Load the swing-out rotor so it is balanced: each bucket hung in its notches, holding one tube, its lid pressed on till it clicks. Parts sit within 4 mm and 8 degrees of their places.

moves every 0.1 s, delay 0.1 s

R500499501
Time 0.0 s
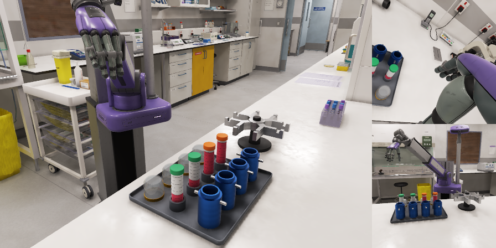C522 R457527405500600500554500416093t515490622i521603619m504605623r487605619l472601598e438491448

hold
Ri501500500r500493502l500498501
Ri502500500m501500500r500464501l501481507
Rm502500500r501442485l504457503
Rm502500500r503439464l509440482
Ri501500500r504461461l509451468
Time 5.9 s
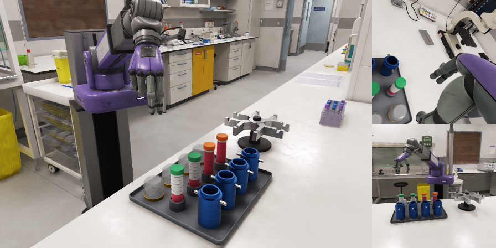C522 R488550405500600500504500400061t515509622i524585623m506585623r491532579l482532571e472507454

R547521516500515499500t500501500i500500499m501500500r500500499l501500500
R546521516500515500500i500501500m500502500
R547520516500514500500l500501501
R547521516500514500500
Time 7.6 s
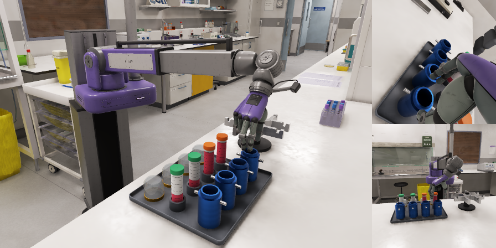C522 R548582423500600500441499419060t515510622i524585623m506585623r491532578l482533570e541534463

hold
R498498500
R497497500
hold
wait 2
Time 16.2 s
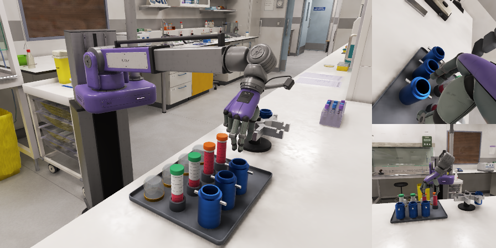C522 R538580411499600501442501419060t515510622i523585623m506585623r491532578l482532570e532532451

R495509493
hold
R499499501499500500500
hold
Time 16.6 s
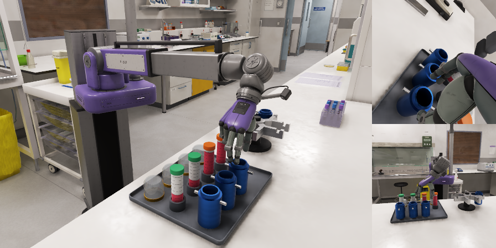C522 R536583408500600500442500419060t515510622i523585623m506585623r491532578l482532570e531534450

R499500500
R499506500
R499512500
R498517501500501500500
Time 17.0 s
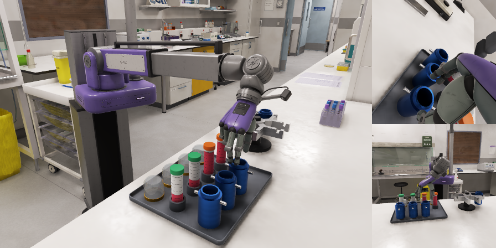C522 R536585408500600500442500419060t515510622i523585623m506585623r491532578l482532570e531537450

R498517501
R499512500
R499506500t500502500i500498500m500498500
R498502500t500506500i500495500m500495500
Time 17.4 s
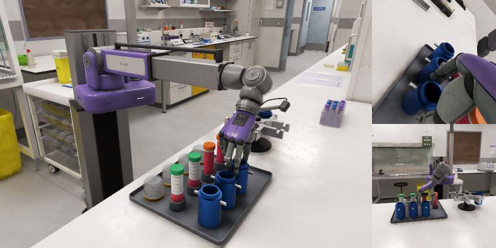C522 R536592408500600500441500419060t515510622i523585623m506585623r491532578l482532570e531542450

R498500501t500509500i500492500m500491500
Rt500510500i500490500m500495500
Rt500497500i500496500m500494500
Rt500501499i500499500m500496499
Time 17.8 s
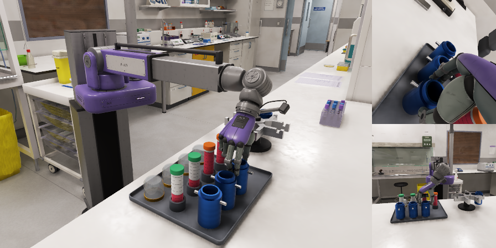C522 R536592408500600500441500419049t515515622i524578623m506579623r491532578l482532570e531543450

Rt501513498i499494500m500492498r500499496l501500498
R499497500t502525494i499490499m500489497l502499496
R499488501t502527493i499488498m499487496r500499496
R499476503t502528493i499485498m499483496r500499496l502500496
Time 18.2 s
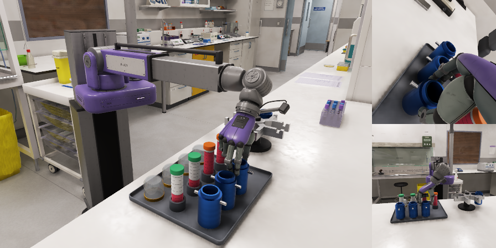C522 R536592408500600500441500419046t516516622i524577623m506578623r491531576l482531567e531541450

R502464512r500499496l502500496
R505458522r500499496l501499496
R508462534t502528492r500499496l501499496
R511469543r500499496l500499496
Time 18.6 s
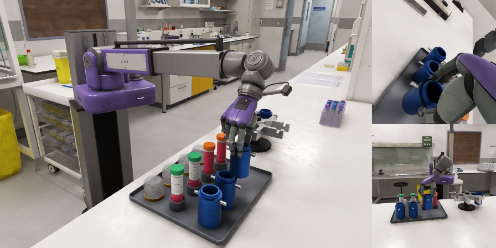C522 R538579413500600500441500419046t516516622i524576623m506577623r492530572l484531563e532531454

R513476549
R513481552r500499496l500500498
R514483552
R514484552r500500496l500501499
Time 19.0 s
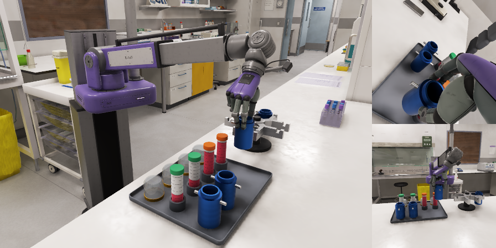C522 R545568436500600499441499419046t516516622i524576623m506577623r492528568l483530558e538521477

R513488551
R513491549
R510498538501499500500t501528492m500484495r500500497
R506505525
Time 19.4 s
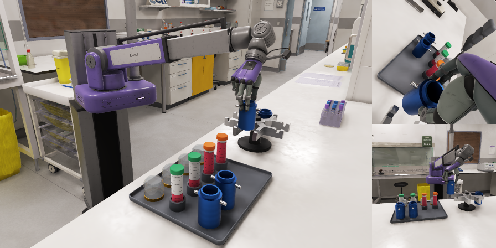C522 R551564457500600499441499419046t516516622i524576623m506577623r492529566l483531557e543518494

R502505512
R500501504
hold
hold
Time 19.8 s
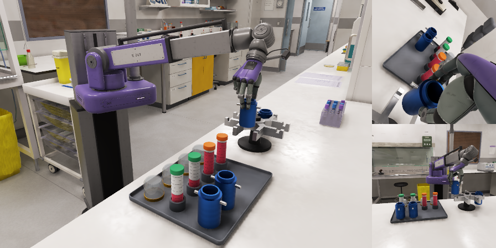C522 R553566461500600500442500419046t515516622i524576623m506577623r492529565l483531557e543520497

R499501500
R499506500500501500500
R499515500
R498522500
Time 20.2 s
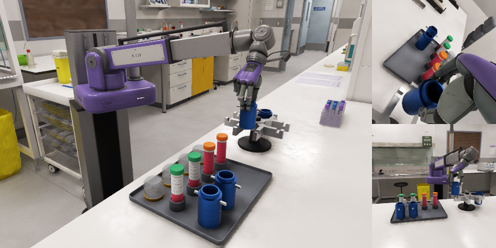C522 R553569461499600500441500419046t515516622i524576623m506577623r492529565l483531557e544523497

R498528500
R498530500500500499500
R499526500
R499519500
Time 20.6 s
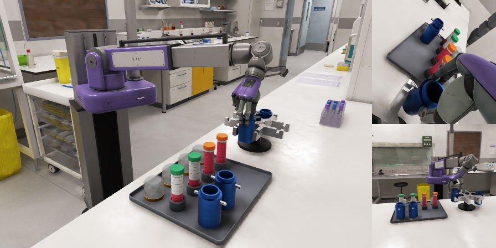C522 R553582461500600500441500419046t515516622i524576623m506577623r492529565l483531557e543534497

R499514500
R498510501
R498505501
hold
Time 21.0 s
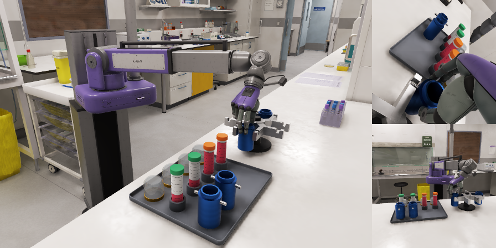C522 R553587461500600500441500419046t515516622i524576623m506577623r492529565l483531557e543538497

hold
Rt501515497i499493499m500492498r500500499l501500500
Rt500499500i500499500m500499500r500500499l500500499
Ri500501500m500501500r499500500l500500501
R499497500t500499500r499500500l500500501
R499489500i500501500m500501500r500500501l500500501
R498478500t500499500r501500500
R498466500t500495500i500505500m500505500
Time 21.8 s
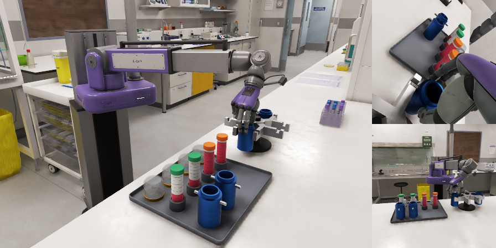C522 R553585461500600500441500419050t515514622i524579623m506579623r492528566l483531557e543534497

R498458497i500507500m500507500r500500503l500500502
R494458486m500505500l500500509
R489465474t500499500r499502509l500500506
R484480463t500501500r500501504l500501505
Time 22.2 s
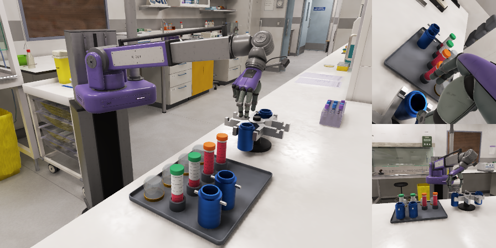C522 R551568457500600500441500419061t515509622i524585623m506585623r492528569l482530561e542520492

R481494456r499503506l500501503
R481504453r500502505l500502507
R481509453l500501506
R481511453r500500502
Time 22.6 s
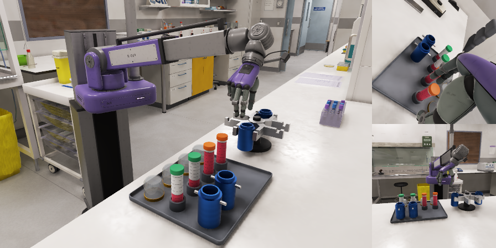C522 R544566438500600501441501419060t515510622i524585623m506585623r492531577l482532568e535521474

R481511454
R481511454l500500501
R481511454
R481511454
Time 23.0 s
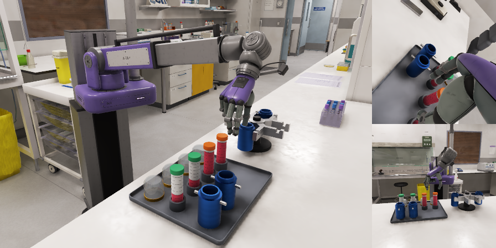C522 R536572418500600501441501419060t515510622i524585623m506585623r491531578l482532570e529525457

R481512455499499500500
R481514457
R483515462
R488516472
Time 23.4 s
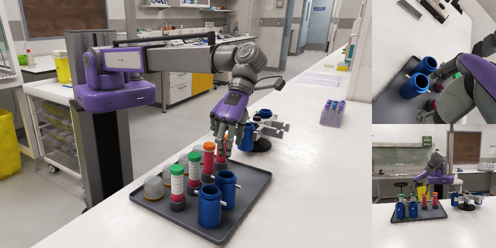C522 R528577399500600501442500419060t515510622i524585623m506585623r491531578l482532570e523530440

R492516483
R496509493
hold
hold
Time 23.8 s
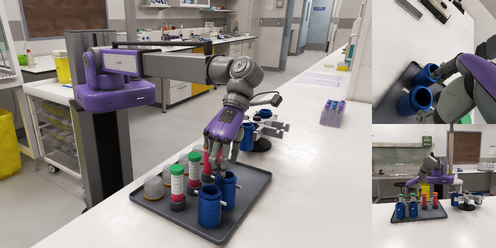C522 R525583392500600500442500419060t515510622i524585623m506585623r491531578l482532570e521534436

hold
hold
R499507500
R499515500500501500500
R499518501
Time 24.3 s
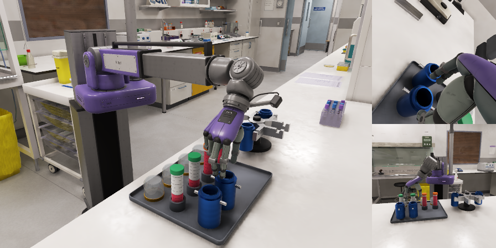C522 R525584392500600500442500419060t515510622i524585623m506585623r491531578l482532570e521535436

R499517501
R499512501
R499506500t500502500i500499500m500498500
R499502500t500505500i500496500m500494500
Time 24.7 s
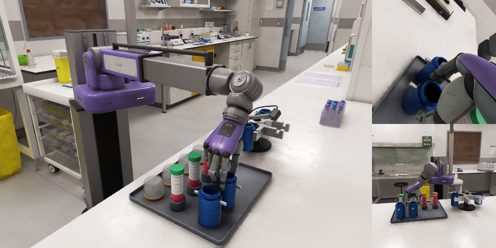C522 R525592393500600500441500419060t515510622i524585623m506585623r491531578l482532570e522542436

Rt500509500i500492500m500491500
Rt500510500i500490500m500494499
Rt500502500i500491500m500494499
Rt500505499i499499500m500494499r500500498
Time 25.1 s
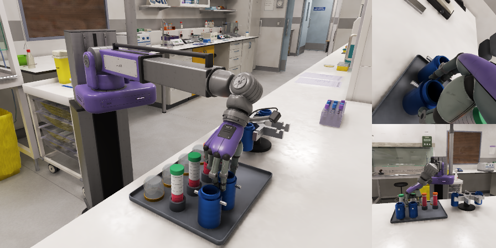C522 R525593393500600500441500419048t515515623i524578623m506579623r491531578l482532570e522543436

Rt501517496i499495499m500489497r500499496l501500497
R499498501t502527493i498491499m500486496l502499496
R499489501r500499496
R500478502500499500500t502527492i499486498m500482495r500499496l502499496
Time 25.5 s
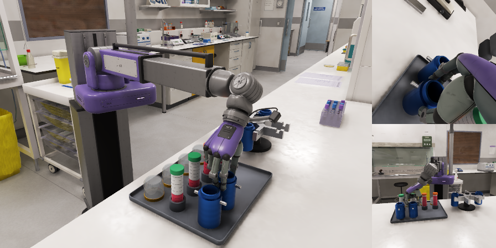C522 R525592393500600500441500419046t516517622i524578623m506578623r492531575l483531567e522541436

R503469507500493500500r500499496l501499496
R508465513500486500500r500499496l501499496
R514468520500482500500i498488498r500499496l501499496
R518475525500482499500r500499496
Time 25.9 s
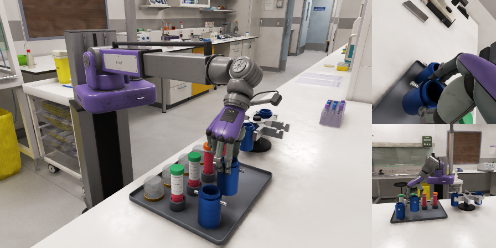C522 R528579396500600500453500412046t516516622i524576623m507577623r492529571l484530562e521530443

R520482529500482499500r500499496l500500498
R522486532500482500500i499488499r500499496
R523489532500482500500
R523491532500482499500r500500496l500501499
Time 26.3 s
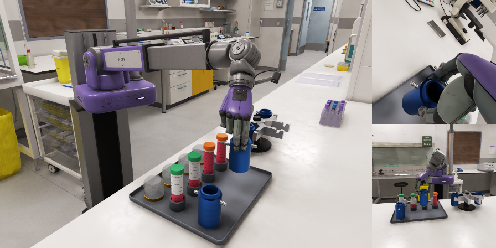C522 R538573409499600500479500402046t516516622i524577623m507577623r492528568l483530559e523525456

R523491532500482499500
R523491533500482500500
R523492532500482500500
R523492532501482499500
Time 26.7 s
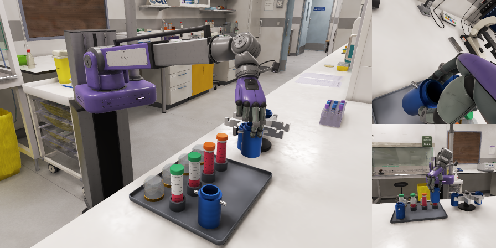C522 R549570423499600499506499400046t516516622i524577623m507577623r492528565l483530557e525523468

R523492532501482499500r500501498l501501500
R522491532500482499500
R522491532500482499500
R522491532501482500500
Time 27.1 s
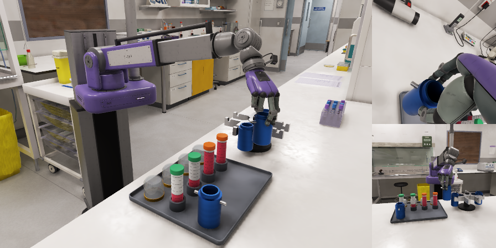C522 R560567436500600499533499405046t516516622i524577623m507577623r492529564l483531556e528521478

R523492532501482500500
R524492532500482499500
R523492532500482499500
R523492532501482500500
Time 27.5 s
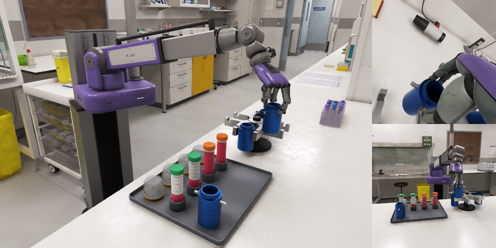C522 R570565448499600499554500416046t516516622i524577623m507577623r492529564l483531556e531519484

R523495533501482500500
R522498531501483499500
R517503525501485499500
R511507516500489499500
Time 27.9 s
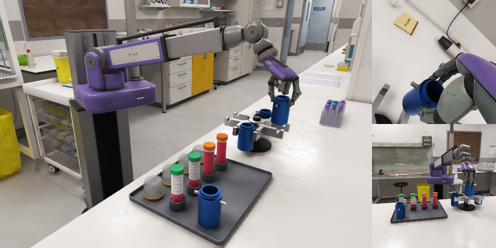C522 R582563463500600500576500435046t516516622i524577623m507577623r492529564l483531556e537518491

R505506508500494500500
hold
hold
R498497500501500499500
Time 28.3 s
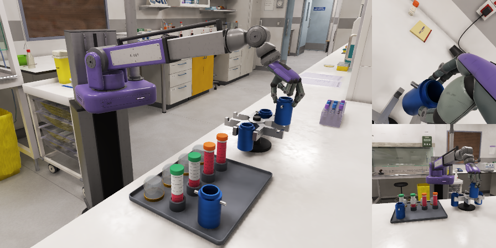C522 R584566466499600500581500441046t516516622i524577623m507577623r492529564l483531556e538520492

hold
R498498500
hold
R498501500
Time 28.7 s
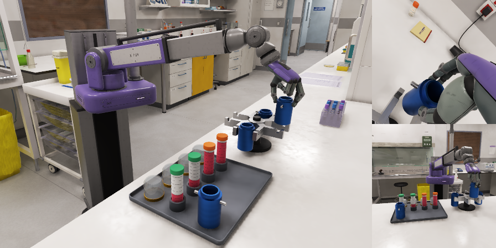C522 R584566466500600500581500441046t516516622i524577623m507577623r492529564l483531556e537520492

R499506500
R499514500
R498522501
R498528501
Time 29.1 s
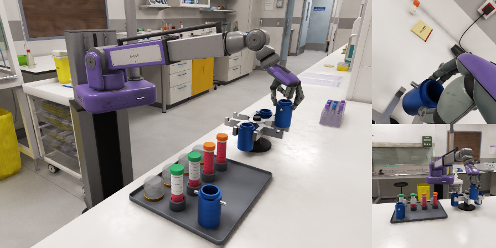C522 R584571466500600500581500441046t516516622i524577623m507577623r492529564l483531556e537526492

R499529500
R498526500
R498520500
R498514501
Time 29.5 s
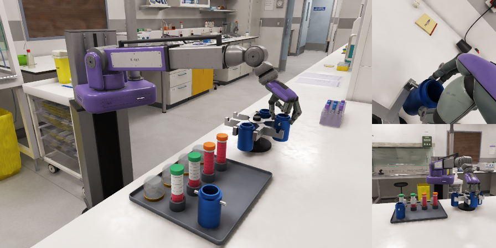C522 R584584466500600500581500441046t516516622i524577623m507577623r492529564l483531556e537536492

R498510501
hold
R499500500
hold
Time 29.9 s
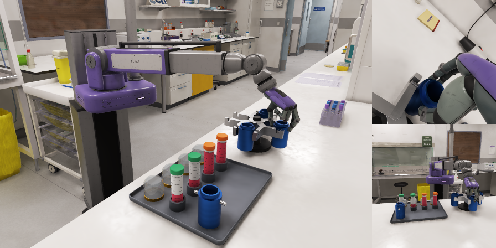C522 R584588466500600500581500441046t516516622i524577623m507577623r492529564l483531556e537538492

hold
Rt500514497i499494499m499491498
R499498500t501500500i500499500m500499500r500500501l500500501
Rt500499500i500501500m500501500r500500501l500500501
R499497500r500500499l500500499
R498488500t500500499i500501500m500501500r500500499l500500499
R497477499500501500500t500499500i500501500m500501500
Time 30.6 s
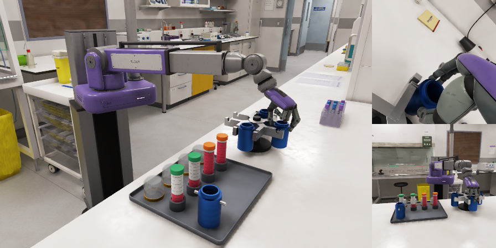C522 R584587466500600500581500441050t516514622i525578623m507579623r492529565l483531556e537537492

R493467493500506500500t500495500i500505500m500505500r500500501l500500501
R488463485500511500500t499494500i500507500m500506500r500500505l500500506
R480470476500515500500t499497500i499505500r500499506l500500509
R474480467500517500500r499501509l500501510
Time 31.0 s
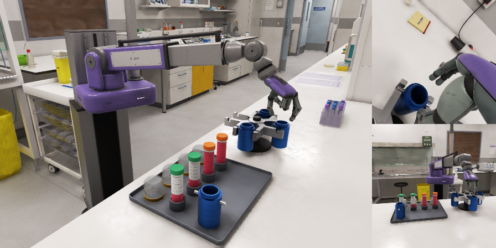C522 R581573462500600500574500433060t516509622i525584623m507584623r493529567l483531559e535525489

R470490462499518500500l500500504
R469497461499519500500r499502505l500500502
R470502462500519501500l500501502
R469504461500519501500r500501503l500501505
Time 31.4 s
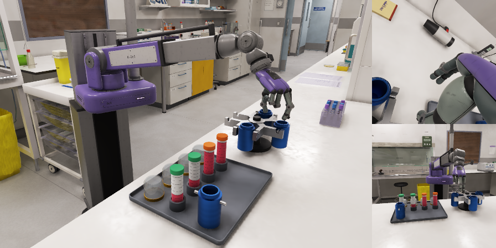C522 R570570448501600500556500417060t515510622i524585623m507585623r492530575l482531565e530523483

R469504460499518500500
R468504460499518500500
R469503461500519501500
R470503461500519501500
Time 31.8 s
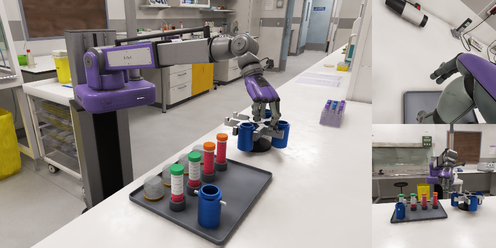C522 R556572431501600500531500405060t515510622i524585623m507585623r492531578l482532570e524525472

R470504461499519500500
R468504461499519500500
R468504461500519501500
R469503461500518501500
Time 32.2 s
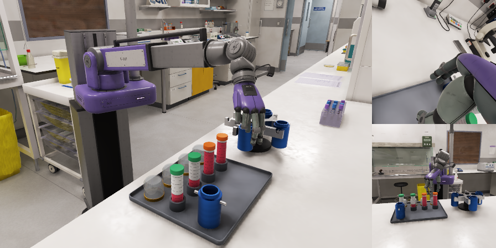C522 R542574412500600500500500400060t515510622i524585623m507585623r492531579l482532570e519527456

R469503461499518500500
R469504462499518500500
R469504461500519500500
R469504461500519501500
